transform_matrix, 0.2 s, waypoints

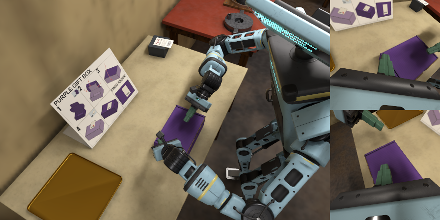R 464 39 152, 48 60 -64, 78 -62 0, 0. L 575 167 157, 34 -70 -62, -90 -43 0, 0. Base. Camera 517 713 1107, 4 -60 -80, -100 -7 0
right matrix: 0.399 0.782 0.479 0.464 0.501 -0.624 0.600 0.039 0.768 0.001 -0.640 0.152; gripper: 0.000
left matrix: 0.270 -0.901 0.340 0.575 -0.561 -0.434 -0.705 0.167 0.783 -0.001 -0.623 0.157; gripper: 0.000
base: 0.000 0.000 0.000

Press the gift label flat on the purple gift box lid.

right matrix: 0.399 0.782 0.479 0.464 0.501 -0.624 0.600 0.039 0.768 0.000 -0.640 0.151
left matrix: 0.270 -0.901 0.340 0.575 -0.561 -0.435 -0.705 0.167 0.782 -0.001 -0.623 0.157
